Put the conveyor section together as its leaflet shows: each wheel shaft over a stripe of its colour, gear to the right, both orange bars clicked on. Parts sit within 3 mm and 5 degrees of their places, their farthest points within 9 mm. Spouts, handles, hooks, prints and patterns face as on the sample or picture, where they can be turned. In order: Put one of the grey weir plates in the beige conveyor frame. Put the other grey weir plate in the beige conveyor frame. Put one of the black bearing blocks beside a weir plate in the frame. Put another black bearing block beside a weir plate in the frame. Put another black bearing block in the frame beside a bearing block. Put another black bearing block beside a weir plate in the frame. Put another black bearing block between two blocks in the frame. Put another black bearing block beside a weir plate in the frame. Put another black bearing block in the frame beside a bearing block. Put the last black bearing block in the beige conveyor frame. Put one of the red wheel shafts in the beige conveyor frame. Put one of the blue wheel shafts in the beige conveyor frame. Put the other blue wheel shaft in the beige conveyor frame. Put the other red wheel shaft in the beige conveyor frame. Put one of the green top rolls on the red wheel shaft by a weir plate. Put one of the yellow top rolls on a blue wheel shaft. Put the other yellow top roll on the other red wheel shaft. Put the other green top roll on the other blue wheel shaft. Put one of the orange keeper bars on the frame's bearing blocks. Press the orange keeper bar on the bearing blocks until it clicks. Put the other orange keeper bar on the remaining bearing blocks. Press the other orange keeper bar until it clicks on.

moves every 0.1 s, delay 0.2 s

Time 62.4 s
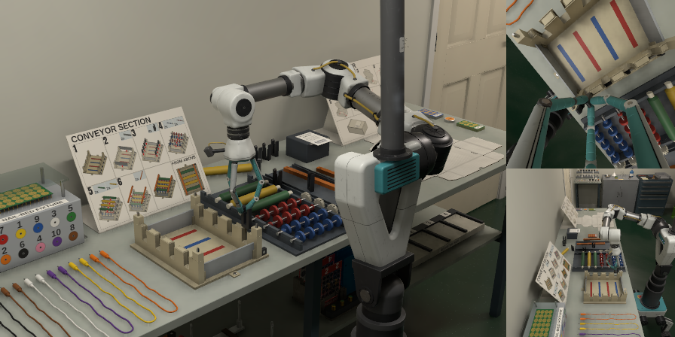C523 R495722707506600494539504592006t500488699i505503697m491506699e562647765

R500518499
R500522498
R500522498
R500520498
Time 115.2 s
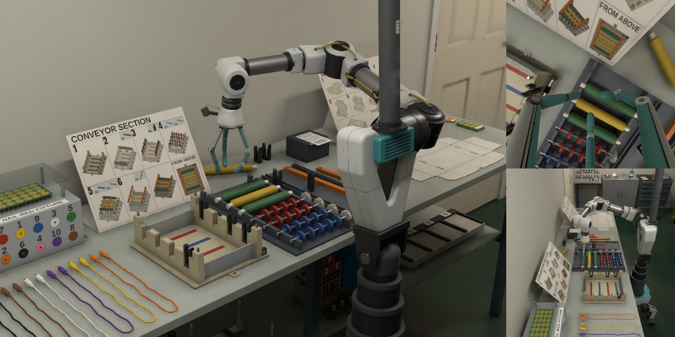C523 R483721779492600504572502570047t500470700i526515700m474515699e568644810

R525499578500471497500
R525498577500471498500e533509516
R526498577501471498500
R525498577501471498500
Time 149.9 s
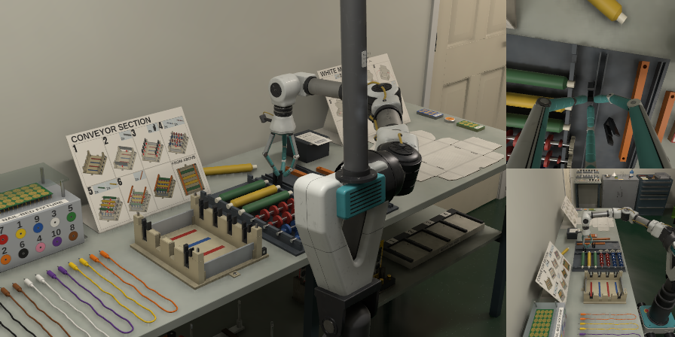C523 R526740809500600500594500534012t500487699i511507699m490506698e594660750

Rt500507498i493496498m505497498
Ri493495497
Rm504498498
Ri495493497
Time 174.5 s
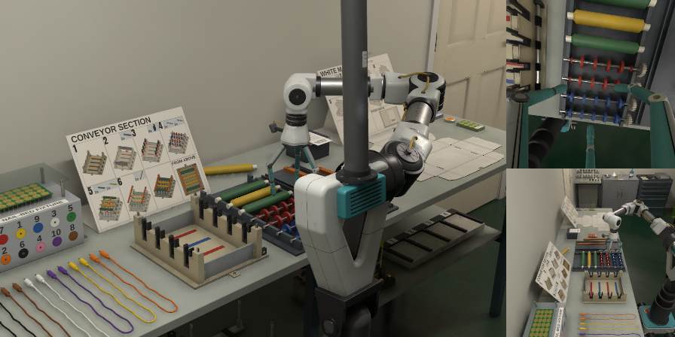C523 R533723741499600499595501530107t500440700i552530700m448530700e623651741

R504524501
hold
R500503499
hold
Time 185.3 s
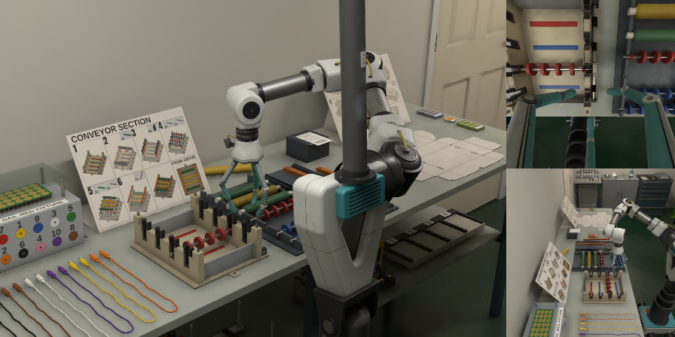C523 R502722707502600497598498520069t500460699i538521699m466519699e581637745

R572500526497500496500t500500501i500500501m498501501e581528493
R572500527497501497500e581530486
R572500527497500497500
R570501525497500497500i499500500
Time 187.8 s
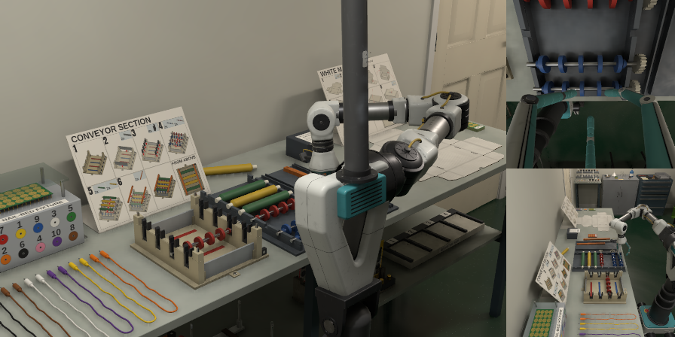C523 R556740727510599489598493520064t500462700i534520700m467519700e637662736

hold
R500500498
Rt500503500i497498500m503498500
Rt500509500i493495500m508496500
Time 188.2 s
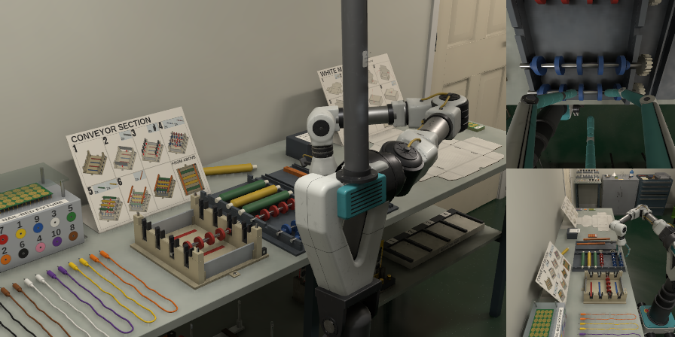C523 R556743727510599489598493520064t500462700i533520700m467519700e637663736

Rt500512500i490493500m511494500
Rt500512500i489494500m511494500
Rt500502499i498499499m501499499
Rt500505498i493495498m503498498
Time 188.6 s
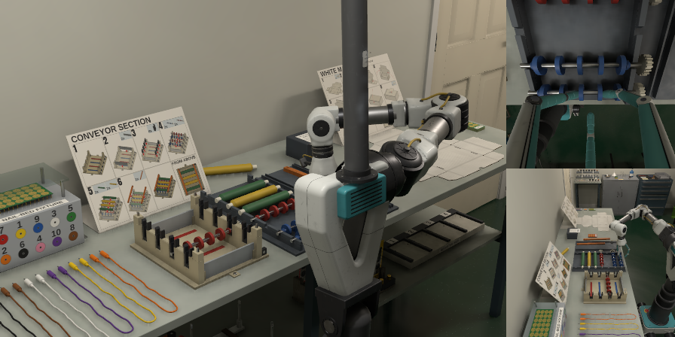C523 R556743727510599489598493520048t500469700i528516700m476514700e637663736

Rt500509497i488491496m507496497
Rt500511497m509495497
Rt500511497i487490496m507496498
Rt500511498
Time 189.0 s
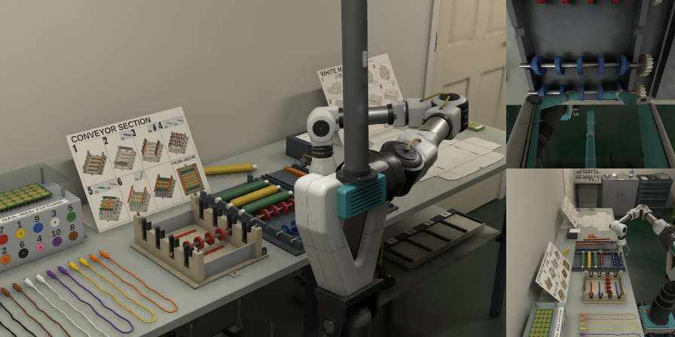C523 R556743727510599489598493520042t500469699i527517699m482510697e637663736

Rt500510498i488489497
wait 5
R500487499e504497498
R500473499e505494496
R500455499i488488496e504491496
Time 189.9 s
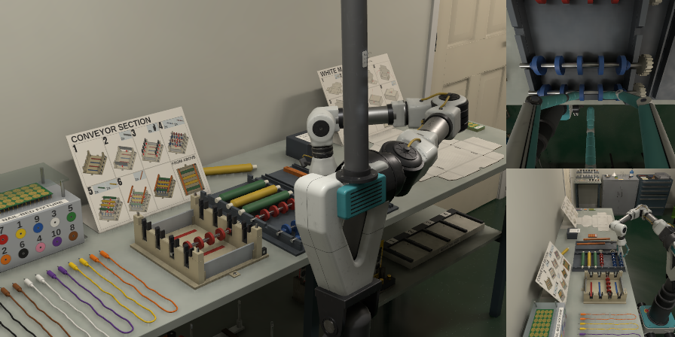C523 R556743727510599489598493520038t500470699i526517699m487507696e637663736

R498441499e501487497
R491435501i490486496
R480437502
R461454495
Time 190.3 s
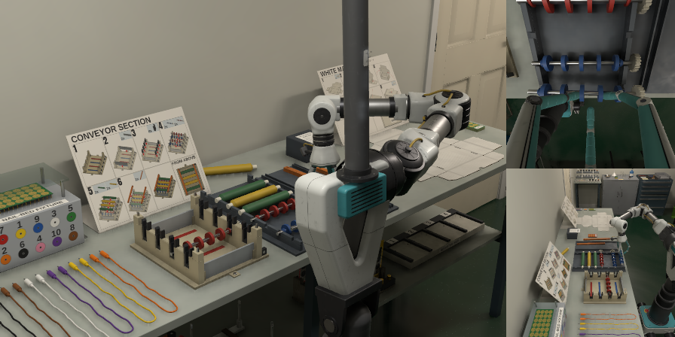C523 R556732727510599489598493520037t500470699i525518699m487507696e637660735

R443474485e443467520
R431489473e432467521
R428496465i491485496e427468517
R430498458e425473512
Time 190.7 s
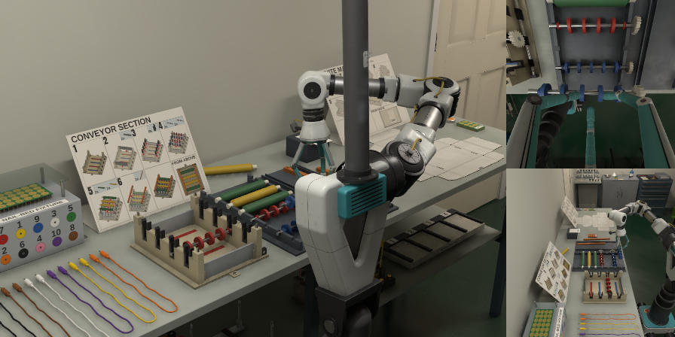C523 R546716727510599489598493520037t500470699i525518699m487507696e626650740

R432499454e425476507
R433499452e425479502
R434499451
R435498449
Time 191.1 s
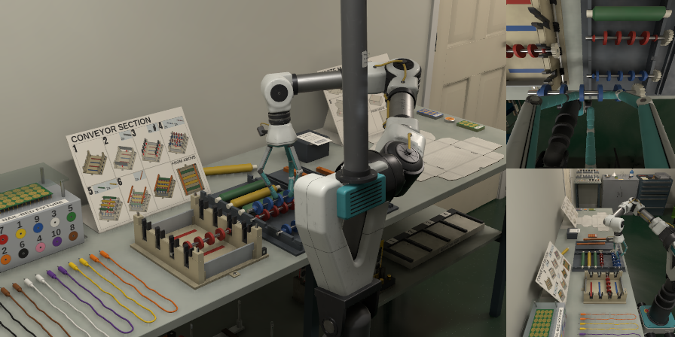C523 R522715715511599489598492520037t500470699i526517699m487507696e600640745

R437499449
R441503451e430493485
R447509456e439496484
R462517468
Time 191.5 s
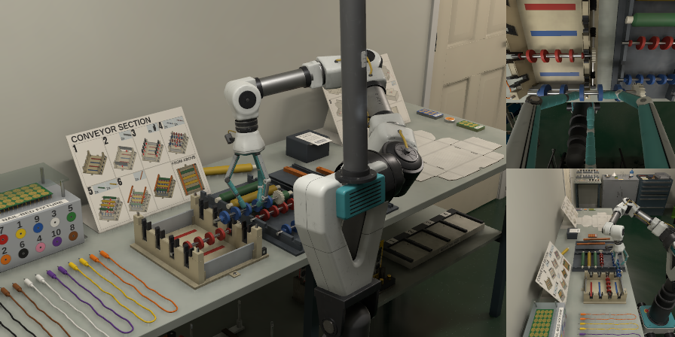C523 R501715700511599489598492520038t500470699i526517699m487507696e573634743

R478523480
R490519491
hold
hold
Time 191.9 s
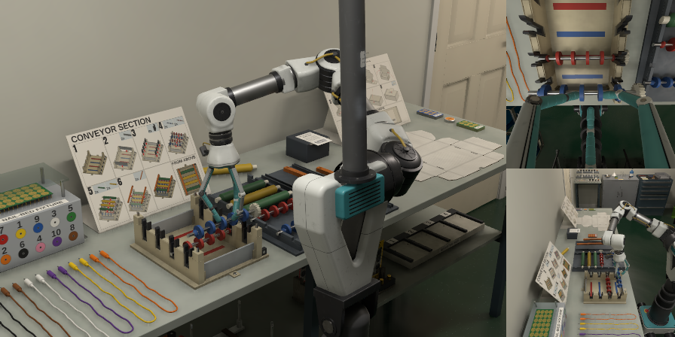C523 R486720689511599489598492520038t500470699i527517699m487507696e556634739

hold
hold
hold
hold
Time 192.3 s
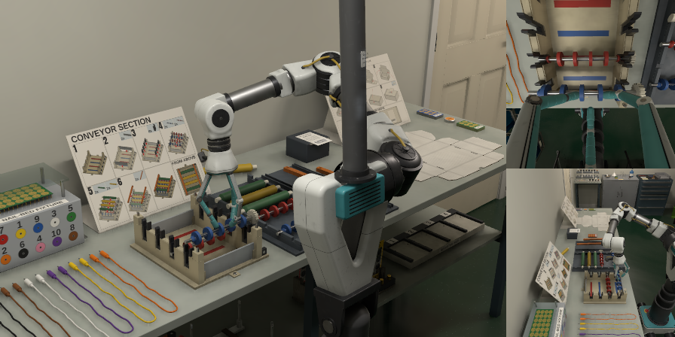C523 R485723688510599489598493520038t500470699i527517699m487507696e554635739

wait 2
R499502498
R498506498501499499500
R498510498
R499512498
R500516498
R500519499
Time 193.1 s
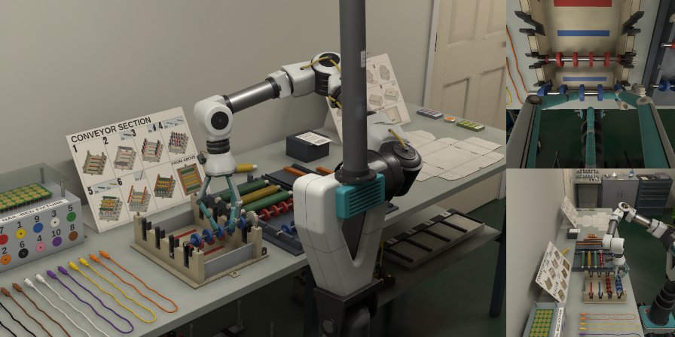C523 R485725688511599489598492521038t500470699i527517699m487507696e553636739

R500522499
R499523499
R500521498
R500518498
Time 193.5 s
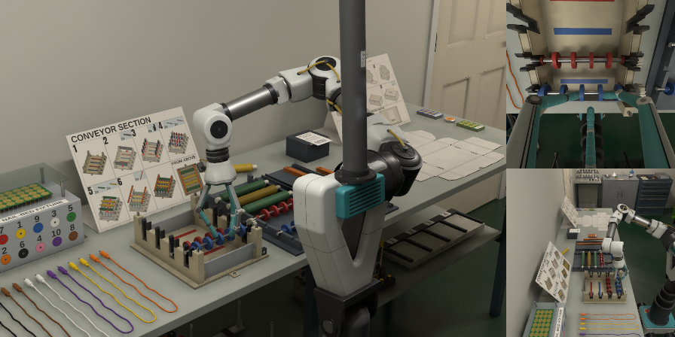C523 R485731688511599490597492521038t500470699i527517699m487507696e551639739

R500511498
hold
hold
R500499499
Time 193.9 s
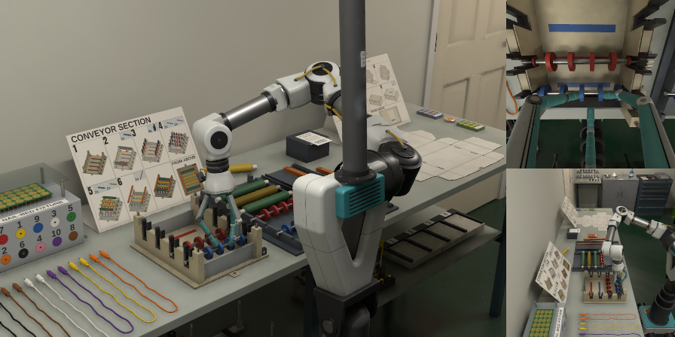C523 R485738688511599489597491521038t500470699i527517699m487507696e550643740

hold
hold
Rt500505499i495493498
Rt500501500i500500501
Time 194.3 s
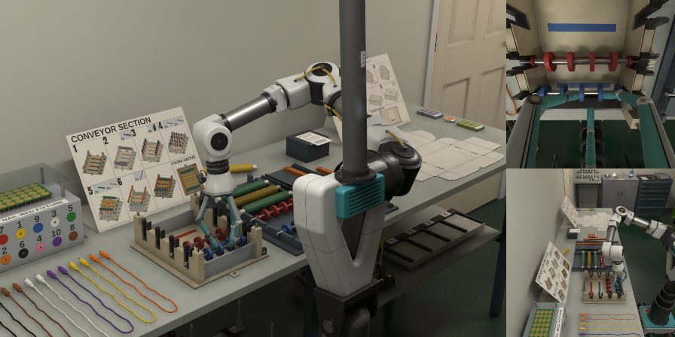C523 R485739688511599490597492521038t500470699i526517699m487507696e550643740

Rt500499500i501500500m499501500
Rt500498500i501500500m498501500
Rt500498499i502500499m497502500
Rt500498500i502501500m497502500
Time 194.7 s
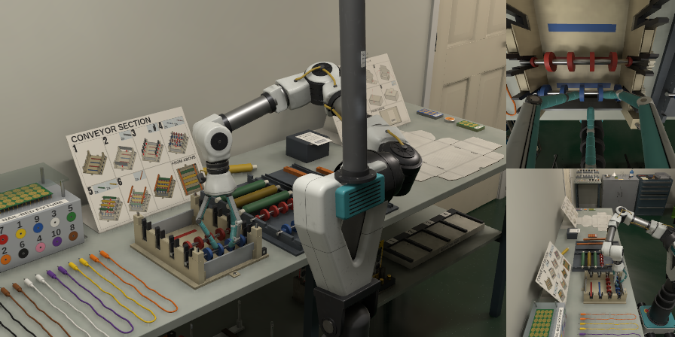C523 R485738688511599490597492521039t500469699i528518700m487508696e550643740

Rt500494500i506503500m488507502
Ri504502500m486508503
Rt500498501i502500500m487507503
Ri499498500
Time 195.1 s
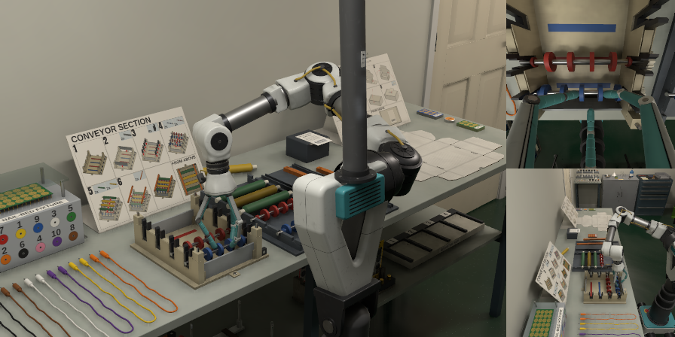C523 R485738688511599490597492521048t500466699i531519700m482511696e550643740

Rt500501500
hold
Rm499501500
hold
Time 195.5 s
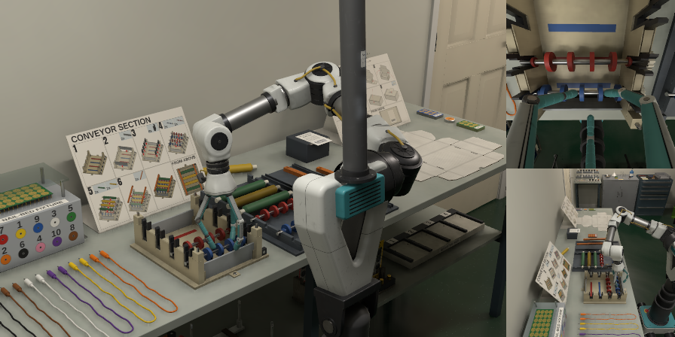C523 R485738688511599490597492521060t500463700i532519700m469518699e550643740

hold
R500487498t500498500i501501500m498501500e504493500
R501473499e507486498
R507456504e517479499
R516449511e530480504
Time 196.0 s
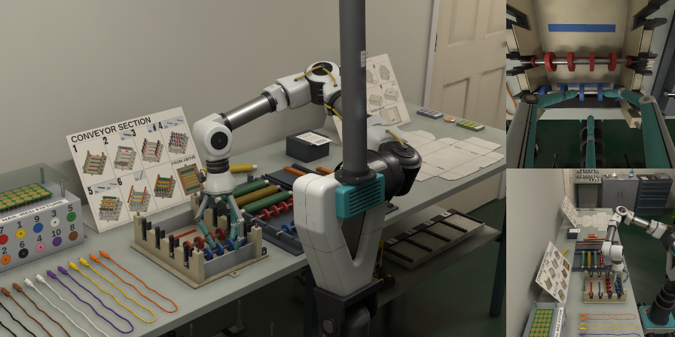C523 R485737688511599490597492521062t500462699i532519700m468519699e550642740

R531459525499500499500e548488512
R547476538498500499500e563499517
R558491546498500498500e573508519
R562497551498501498500e578512516
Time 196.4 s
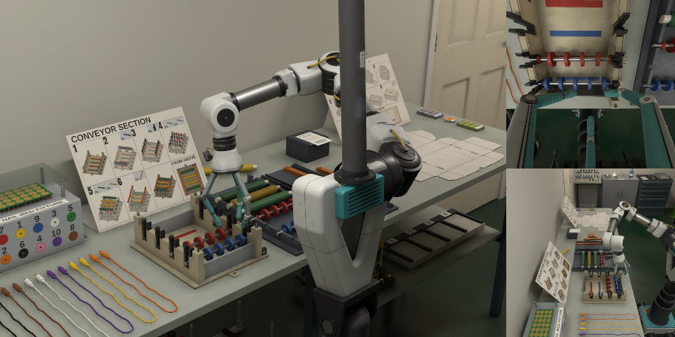C523 R491723693511599489597492521063t500461699i533519700m467519699e559636740

R563499551498500498500
R563499551498500498500
R564499550498500497500
R564499551498500497500e573521496
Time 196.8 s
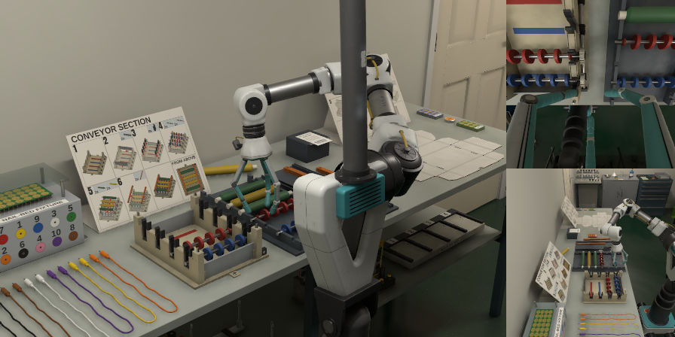C523 R511722710512598487597491521063t500461699i533519700m467519699e584639746

R564499551498500497500e570522492
R562501549e565521488
R553511542499500498500
R542522532499500498500
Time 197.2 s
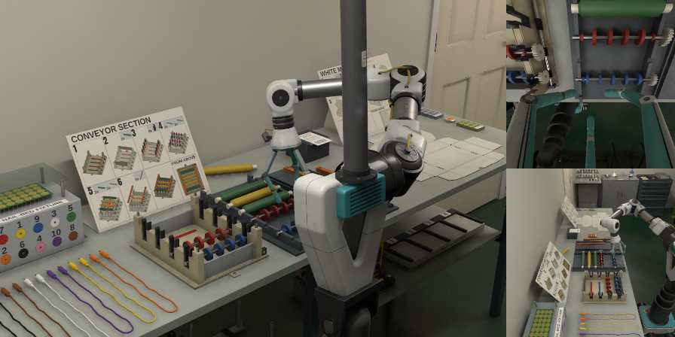C523 R532722726514598483597490521063t500461699i533519700m467519699e608646745

R526530520
R513532510
R505523503
hold
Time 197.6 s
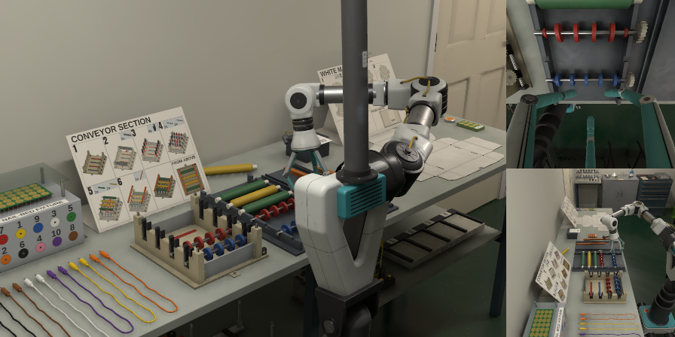C523 R546729737515597482597489521063t500461699i533519700m467519699e623653742

R500504499
hold
hold
hold
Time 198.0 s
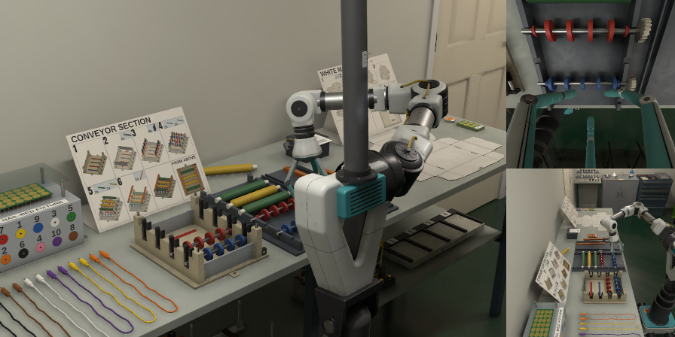C523 R547734737515597482597488521063t500461699i533519700m467519699e624655742

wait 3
R499508499
R499518499
R499525499
R499524499
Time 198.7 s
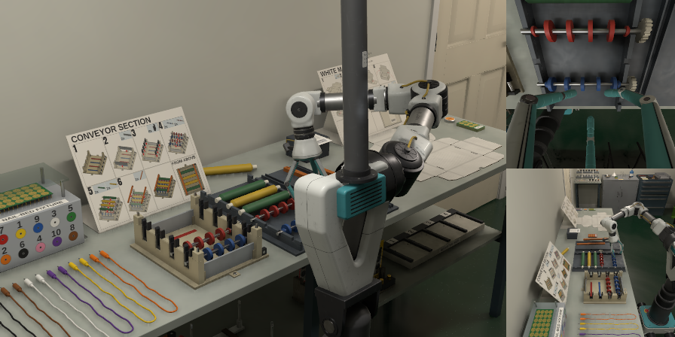C523 R547735737515597482597488521063t500461699i533519700m467519699e623655742

R500516499
R500508499
hold
hold
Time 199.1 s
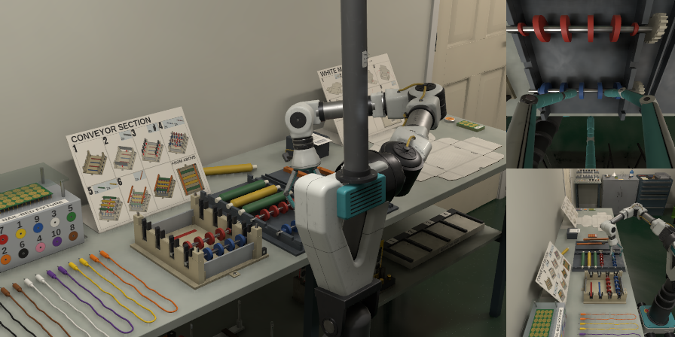C523 R546742738516597482597488521063t500461699i533519700m467519699e622657743

hold
Rt500505500i495497500m505497500
Rt500511500i490494500m509495500
Rt500512500i490494500m510494500
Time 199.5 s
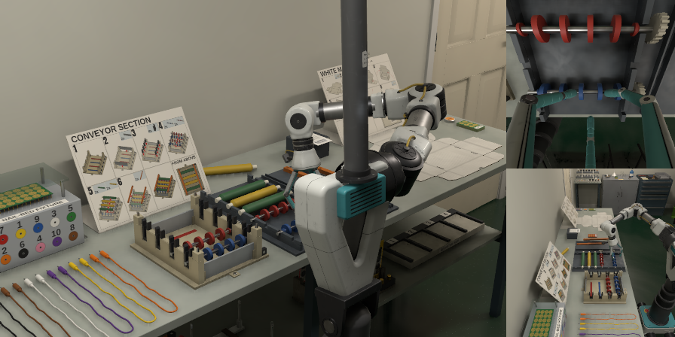C523 R546743738515597482597488521063t500462699i533519700m467519699e623658743

Rt500506500i490494500m510494500
Rt500502500i497497499m501499500
Rt500506498i491493497m504498498
Rt500510497i487490496m507496497
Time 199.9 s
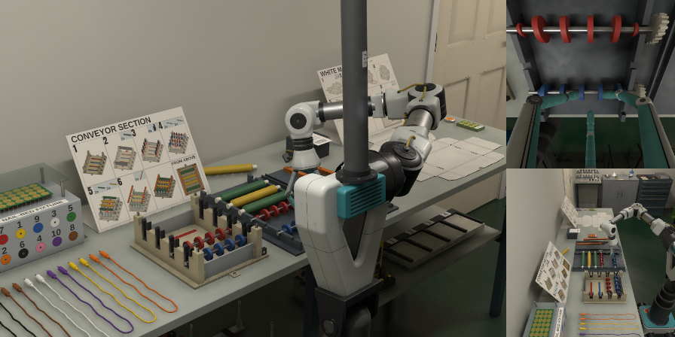C523 R546743738515597483597488521045t500469700i527517701m479512699e622658743

Ri487490496
Rt500511497i487489496m507496498
Rt500511498m503498499
Ri487488496
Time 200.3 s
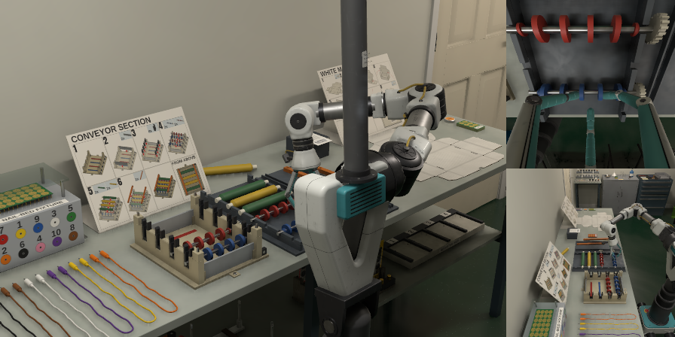C523 R546743738516597482597488521039t500470699i526517700m485509697e622658743

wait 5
R500486498
R500472498t500510498i488487496e503491497
R499454498e503486496
R497440497e500480496
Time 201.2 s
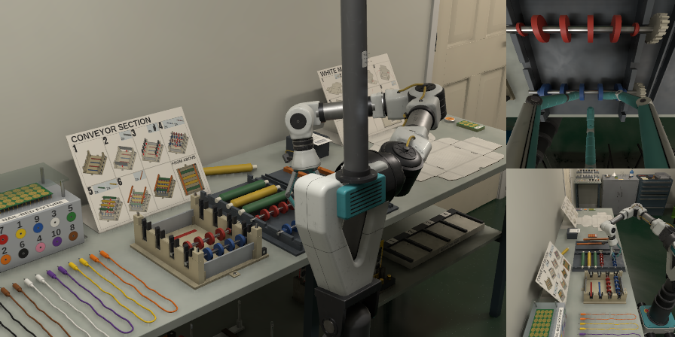C523 R546742738516597482597488521037t500470699i526518700m487507696e623658743

R486435494
R472438490i489485496
R453456483
R437475477
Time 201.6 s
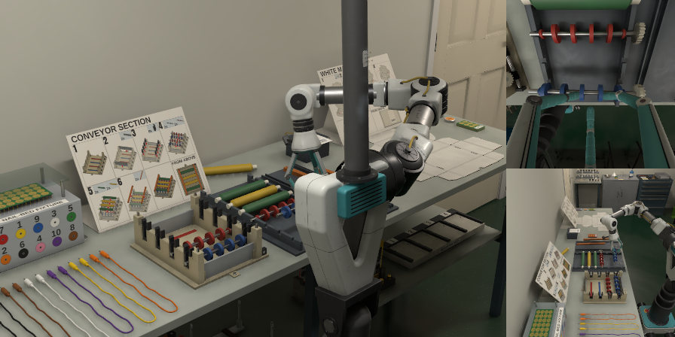C523 R545726737515597482597489521037t500470699i525518700m487507696e622652742

R427490474e428479510
R422496473e425483507
R422498473e422486502
R422499472e424490498
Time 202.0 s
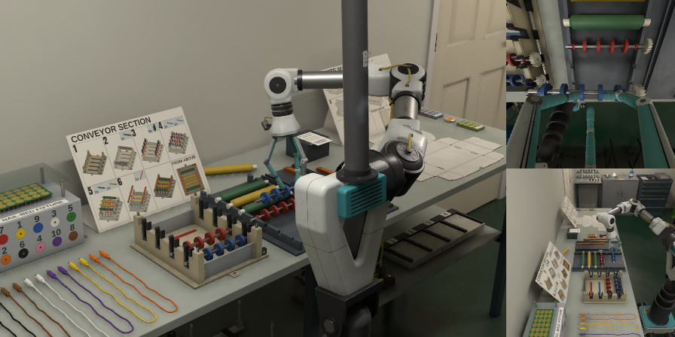C523 R527715732516597482597488521037t500470699i525518700m487507696e604643745

R422499472e424492493
R422499472
R422498472
R423499473
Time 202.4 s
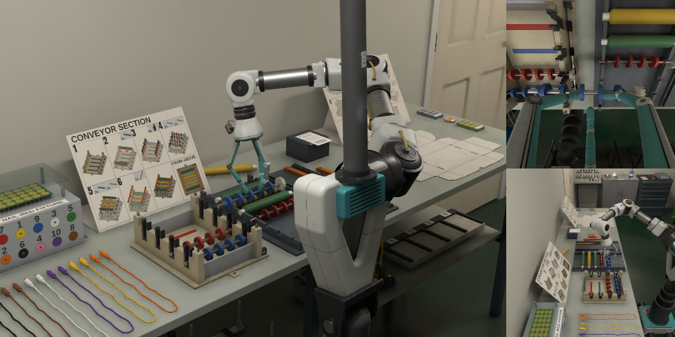C523 R502715724517597482597487521037t500470699i525518700m487507696e578639745

R427503474
R435508477i490485496e438509477
R454517482e456511484
R473523489
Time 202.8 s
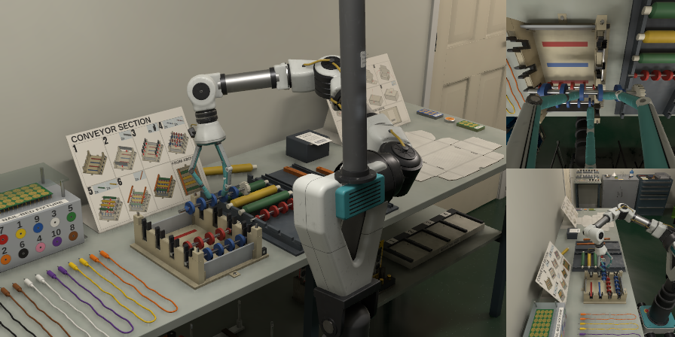C523 R476715716516597482597487521037t500470699i525518700m487507696e553639740

R490520495
hold
R500503499
hold
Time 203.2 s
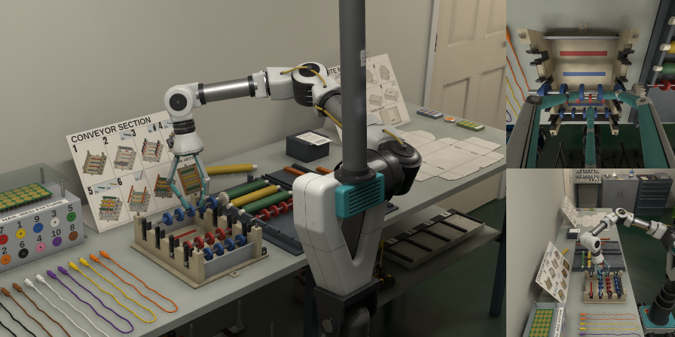C523 R464722712516597482597488521037t500470699i526517700m487507696e541642735

hold
hold
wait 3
R499502499
R498505499501499500500
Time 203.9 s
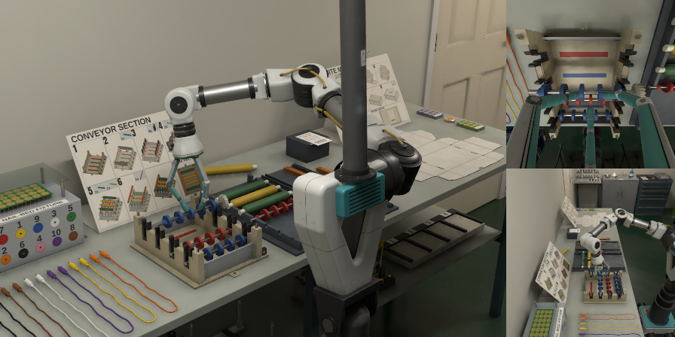C523 R464723712516597482597488521037t500470699i526517700m487507696e541643736

R498509499
R499512498
R500516498
R501519498500500500500
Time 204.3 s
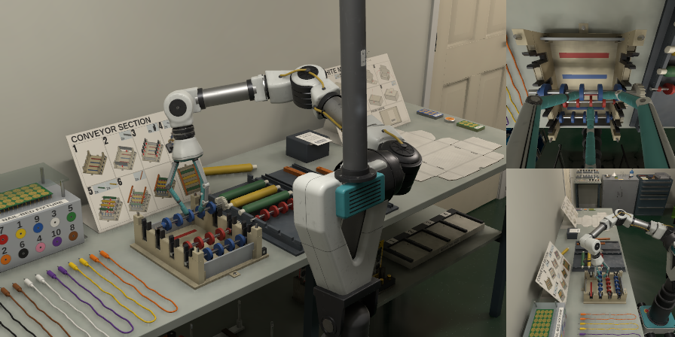C523 R463725712516597483597488522037t500470699i526517700m487507696e540644735

R500522499
R500522499
R500520499
R500517499
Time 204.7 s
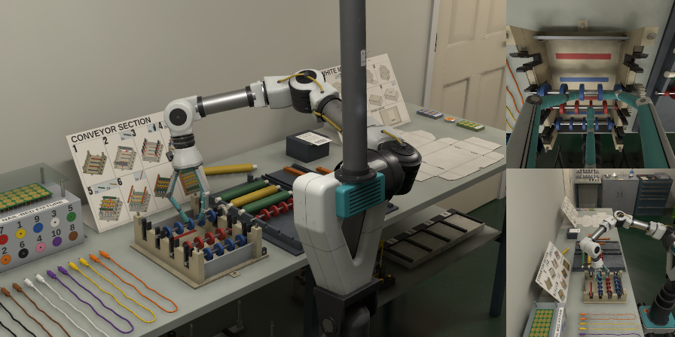C523 R463732712516597483597488522037t500470699i526517700m487507696e540647736

R501511498
hold
hold
hold
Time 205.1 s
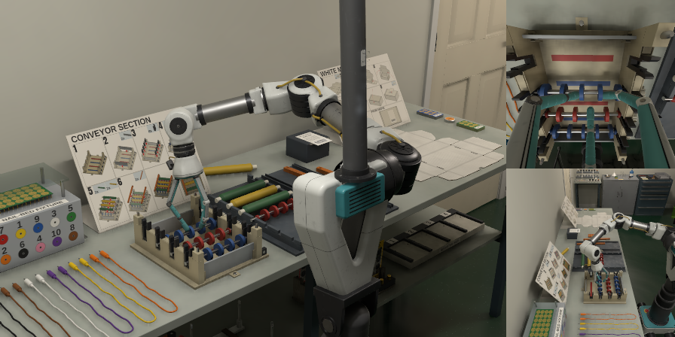C523 R463738712516597483597488522037t500470699i526517700m487507696e539650737

R500499499t500508498i492489497
Rt500503499i497496499
Rt500499500i501500500
Rt500499500i501501500m499501500
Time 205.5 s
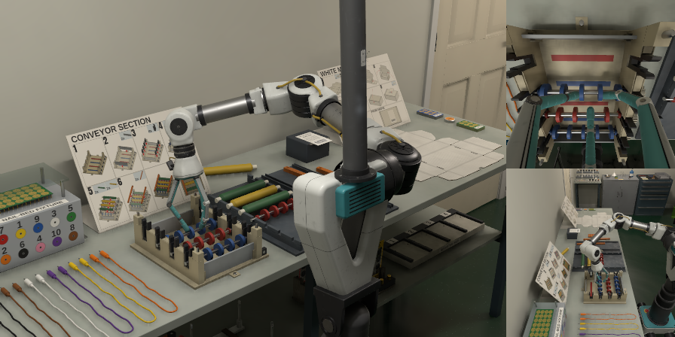C523 R464738712516597483597488522037t500470699i526517700m487507696e539651737

Rt500498500i502501500m498501500
Rt500498500i502501500m497502500
Rt500495500i505502500m492504501
Rt500494500i505502500m486508502
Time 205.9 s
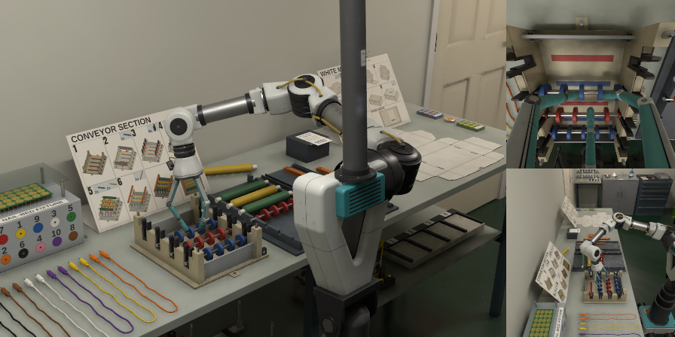C523 R464738712516597483597488522042t500467699i528519700m486508696e539651737

Rt500497500i504501500m486508503
Ri502499500m490506502
Rt500501500i500498500
Rm498502501
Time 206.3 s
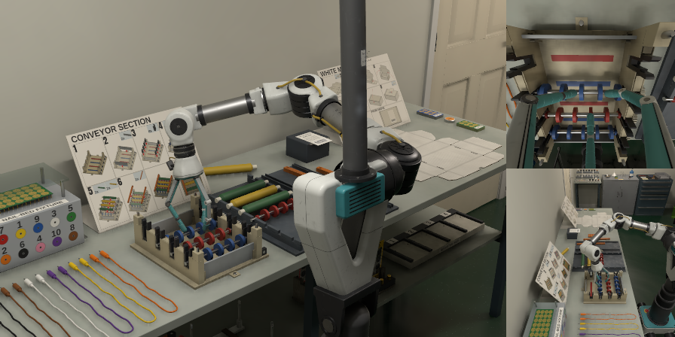C523 R464738712516597483597488522059t500462699i533520700m472516699e539651737

hold
hold
hold
hold
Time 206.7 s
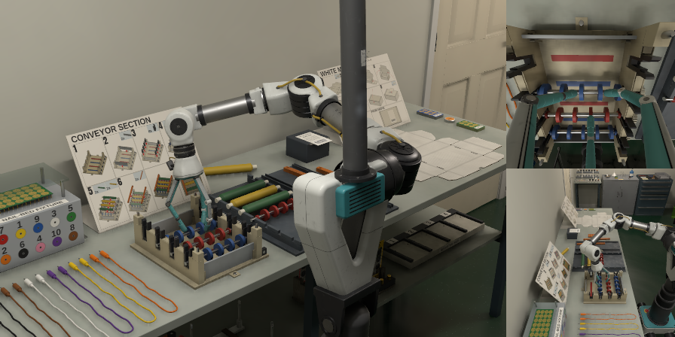C523 R464738712516597483597488522061t500463699i533519700m468519700e539651737

R500487499t500495500i504503500m495503500
R501473499t500489500i509506500m490506500
R508456504t500484500i514508500m486508500e510476500
R518449510501500501500t500483500i515509500m485509500e523472505
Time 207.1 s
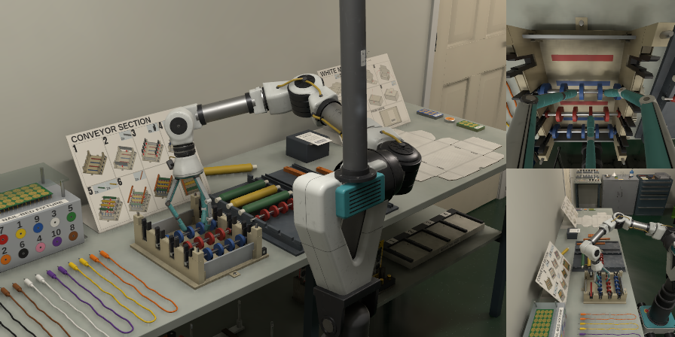C523 R464737712516597483597488522066t500460699i534520700m466520700e539650737

R536460522503500502500t500488500i511506500m489506500
R553477533504500503500
R565490541505500504500
R570496544505500504500
